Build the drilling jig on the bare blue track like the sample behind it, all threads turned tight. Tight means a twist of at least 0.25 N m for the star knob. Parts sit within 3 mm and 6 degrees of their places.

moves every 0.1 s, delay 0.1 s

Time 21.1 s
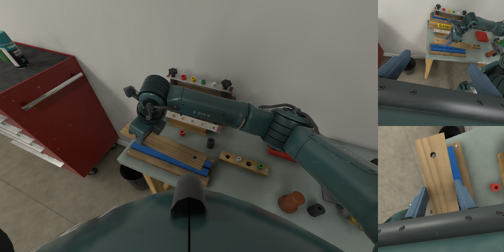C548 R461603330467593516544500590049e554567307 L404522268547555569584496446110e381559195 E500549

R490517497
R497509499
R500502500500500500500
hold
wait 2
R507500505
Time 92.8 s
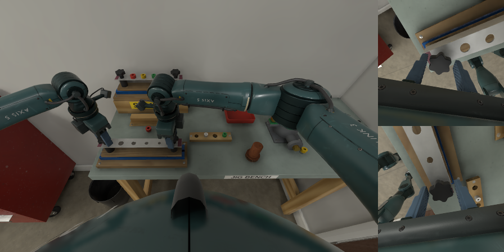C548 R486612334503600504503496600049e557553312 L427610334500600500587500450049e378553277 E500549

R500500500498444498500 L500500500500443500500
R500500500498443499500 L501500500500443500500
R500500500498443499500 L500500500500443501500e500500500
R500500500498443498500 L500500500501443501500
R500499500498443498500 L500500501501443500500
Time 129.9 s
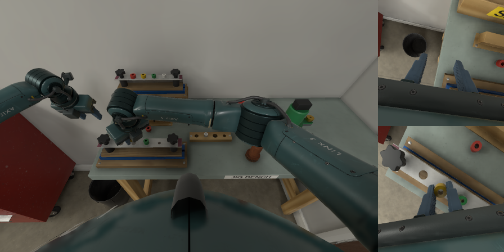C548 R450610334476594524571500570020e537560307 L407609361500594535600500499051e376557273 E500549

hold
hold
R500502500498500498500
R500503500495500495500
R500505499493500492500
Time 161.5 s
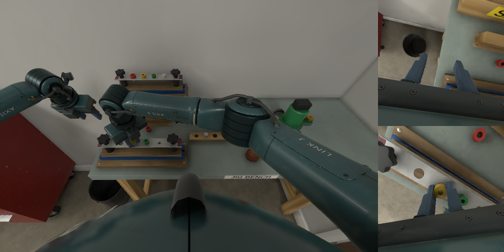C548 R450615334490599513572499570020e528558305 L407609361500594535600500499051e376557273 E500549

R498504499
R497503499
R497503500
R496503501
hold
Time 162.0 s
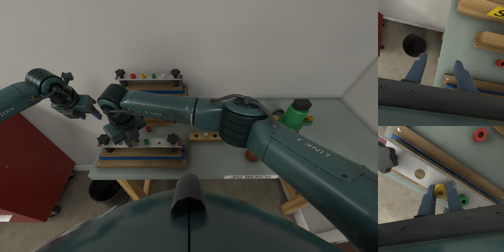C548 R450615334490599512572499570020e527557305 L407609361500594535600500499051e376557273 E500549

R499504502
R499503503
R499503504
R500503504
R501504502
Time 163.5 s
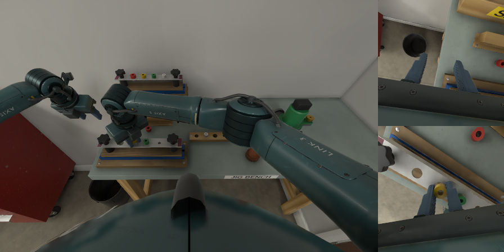C548 R451615334489599512572499570020e529558306 L407609361500594535600500499051e376557273 E500549

R499504497
R497504498
R496504497
R496504498
R496504499
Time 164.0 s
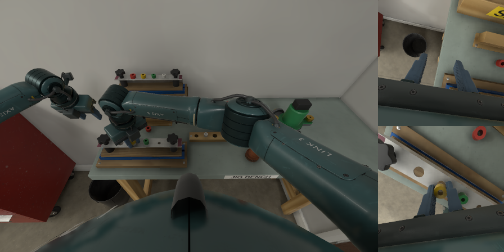C548 R450615333490599512572499570020e528558305 L407609361500594535600500499051e376557273 E500549

hold
hold
R499503501
R498503502
hold
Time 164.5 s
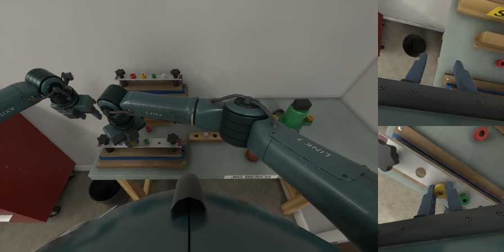C548 R450615333490599512572499570020e527557305 L407608361500594535600500499051e376557273 E500549

R498504502
R497503503
R497503504
R496503503
hold
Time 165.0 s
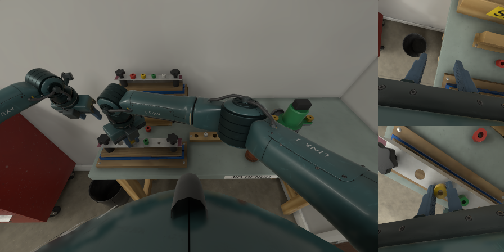C548 R450615334491599512572498570020e526557305 L407608361500594535600500499051e376557273 E500549

hold
R495504501
R495503502
R496503502
R498503501
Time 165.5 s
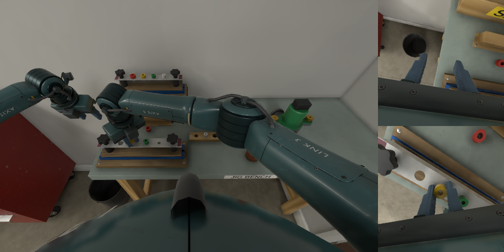C548 R449615334491599512572498570020e525557304 L407608361500594535600500499051e376557273 E500549

R499503500
R501503499
hold
R502503499
hold
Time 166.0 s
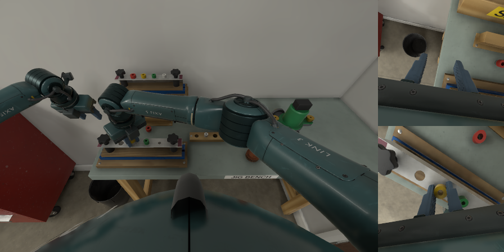C548 R450615334490599512572499570020e527557305 L407609361500594535600500499051e376557273 E500549

R502504500
R501504500
R502504501500501499500
hold
R503504502
R504504502
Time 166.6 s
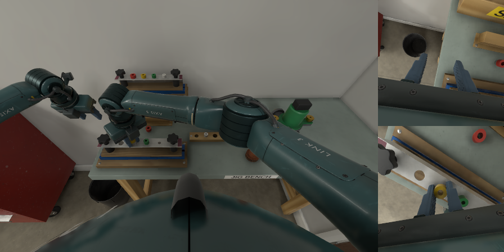C548 R450615334490599512572499569020e527557305 L407609361500594535600500499051e376557273 E500549

hold
R505504503
R505504503
R505504502
R504504501
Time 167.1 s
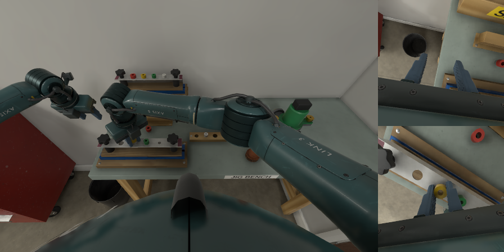C548 R451615335490599512572499569020e528557305 L407609361500594535600500499051e376557273 E500549

hold
R503504500
R503504499
R503504498
R502504497
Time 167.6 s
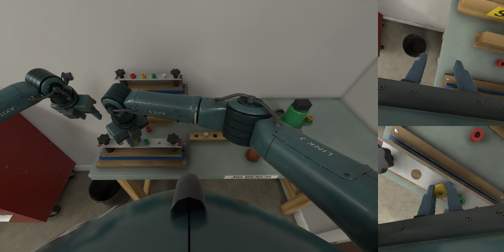C548 R451615334490599512572499569020e529557305 L407609361500594535600500499051e376557273 E500549

R502504497
R501504497
R500504496
R499504496
R499504496
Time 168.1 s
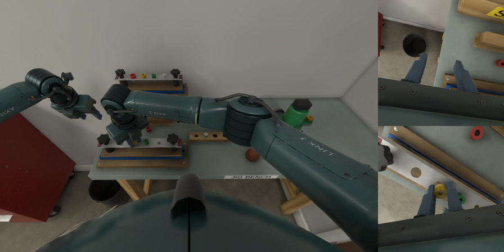C548 R452615333490599513572498569020e529558306 L407609361500594535600500499051e376557273 E500549

R498504496
R497504496
R497503496
R498503498
R498504499
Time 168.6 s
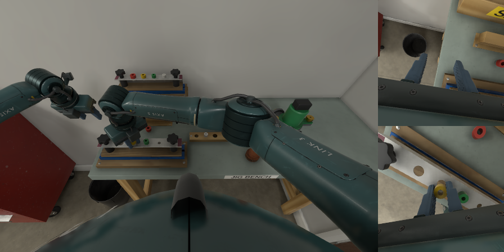C548 R451615332490599513572498569020e529558305 L407609361500594535600500499051e376557273 E500549

hold
R499504500
R498503500
R497503501
hold
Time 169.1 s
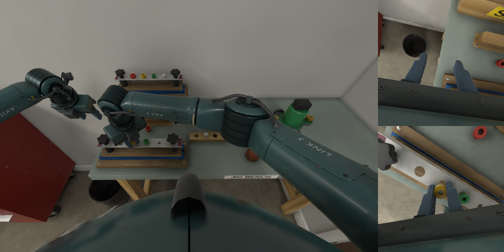C548 R450615333490599512572498569020e528557305 L407608361500594535600500499051e376557273 E500549

R499504500
R499504501
hold
R498503501
R499503502
R499503502
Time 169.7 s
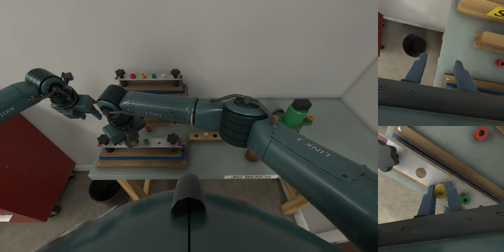C548 R450615333490599512572498569020e527557305 L407608361500594535600500499051e376557273 E500549

R498503503
hold
R499503502
R498503502
R497503503
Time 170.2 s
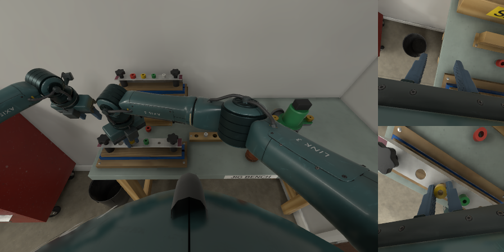C548 R450615334491599512572499569020e526557305 L407608361500594535600500499051e376557273 E500549

R498503503
R498504503
R498503502
R498503503
hold
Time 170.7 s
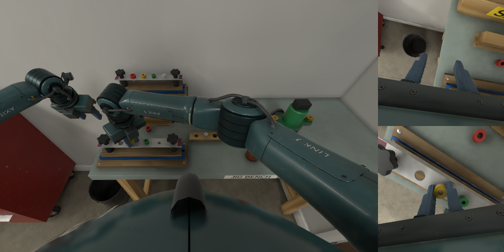C548 R449615334491599512572498569020e526557304 L407608361500594535600500499051e376557273 E500549

R499503502
R500503502
hold
R501503501
R503503502
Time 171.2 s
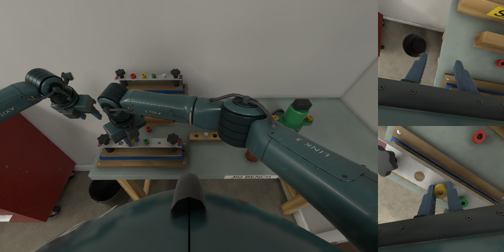C548 R450615335490599512572499569020e526557305 L407608361500594535600500499051e376557273 E500549

hold
R504504501
R505504501
R506504501
R506504501
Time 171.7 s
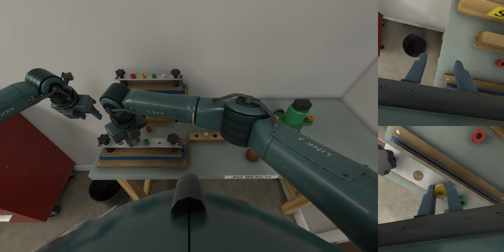C548 R451615335489599512572499569020e528557305 L407609361500594535600500499051e376557273 E500549

hold
R503504499
hold
hold
R502504498
R502504497
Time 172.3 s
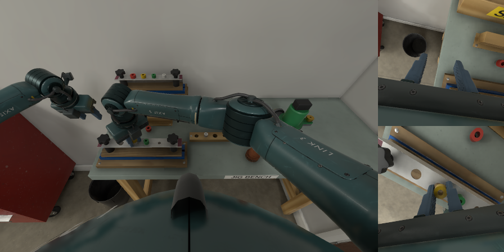C548 R451615334490599512572499569020e529557306 L407609361500594535600500499051e376557273 E500549

R501504496
R501504496
R500504496
R499504496
R498503496
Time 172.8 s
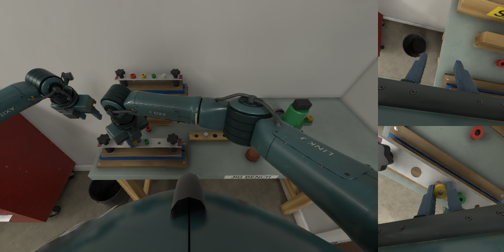C548 R452615333490599513572498569020e529557306 L407609361500594535600500499051e376557273 E500549

R497503497
R497504498
R498504499
R498503500
R498503500
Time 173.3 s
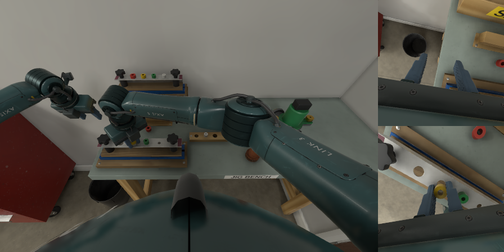C548 R451615333490599512572498569020e528557305 L407608361500594535600500499051e376557273 E500549

R497504500
R497503501
hold
R500504502
R500503503
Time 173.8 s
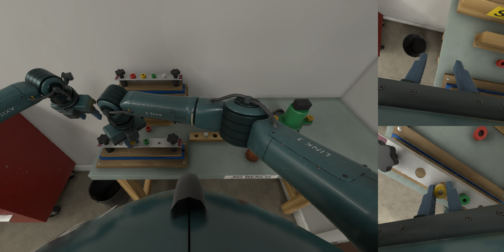C548 R450615333490599512572498569020e527557305 L407608361500594535600500499051e376557273 E500549

R501503504
R502503503500500500500
R503504503
R503503503501502500500
hold
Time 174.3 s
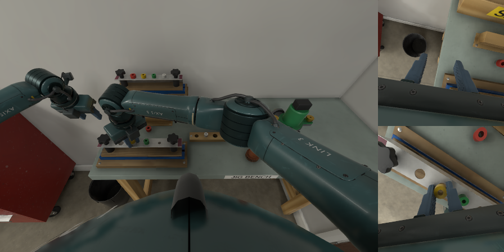C548 R450615334490599511572500569020e528557305 L407609361500594535600500499051e376557273 E500549

R502504502500500499500
R503504502500497499500
hold
R502504501501500499500
R502504501501503499500
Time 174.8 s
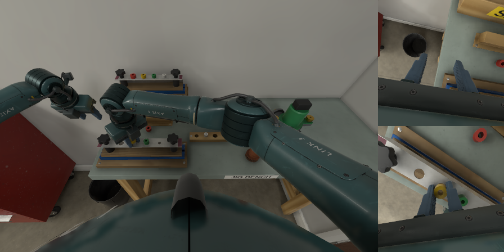C548 R450615334489599511571500570020e528557305 L407609361500594535600500499051e376557273 E500549

R503504501500503499500
R502504500500501499500
R502503500500498499500
R501504500500496499500
R501504499500499499500
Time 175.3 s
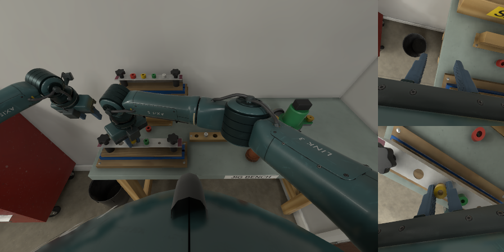C548 R451615334490599512572499569020e528557305 L407609361500594535600500499051e376557273 E500549

R501504499500503499500
R501504500500504499500
R500503500
R500503500500500500500
hold
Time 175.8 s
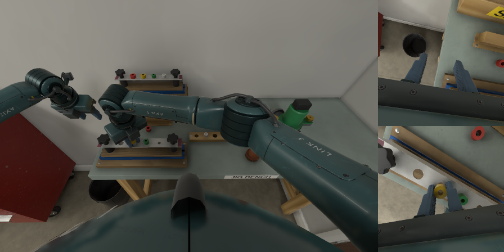C548 R451615334491599512574499568020e528557305 L407609361500594535600500499051e376557273 E500549

hold
R500499500500498500500
R499499499500496500500
R499499500
hold
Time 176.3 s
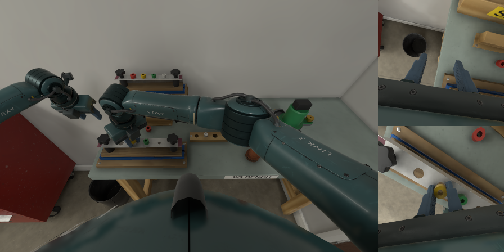C548 R451614333490599512571499570020e528557305 L407609361500594535600500499051e376557273 E500549

hold
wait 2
R501498500
R501497500500501501500
R501500501
R500504500
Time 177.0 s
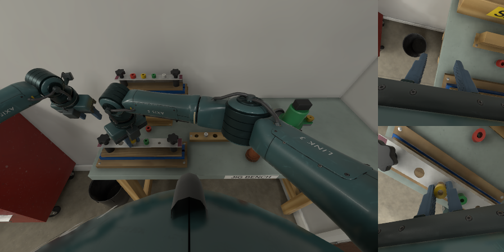C548 R451614333489599512571499570020e529557306 L407609361500594535600500499051e376557273 E500549

R500506500
R499505500
R500505500
hold
hold
hold
